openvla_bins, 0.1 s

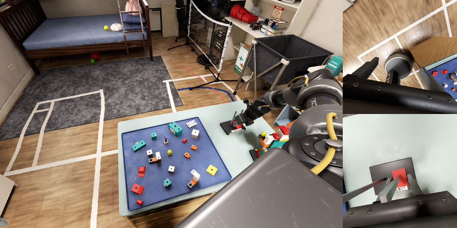R 406 59 965, -10 42 90, 95 -23 21, 40. L -460 312 364, 1 69 72, 46 -64 61, 110. Base. Camera 778, 0 -70 -72

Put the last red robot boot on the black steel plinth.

128 117 117 128 128 128 93 128 128 128 128 128 128 255 128 128 128
